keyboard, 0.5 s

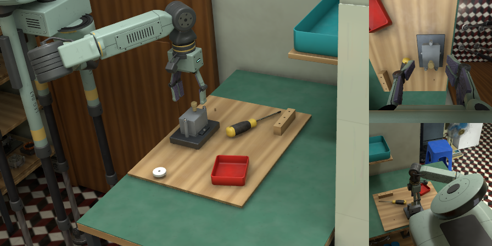R -82 857 1548, 0 100 0, -84 0 54, 72. Base. Camera 1008, -6 52 85, 99 11 0

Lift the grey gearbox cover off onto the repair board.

> a1 f47 w2 q1
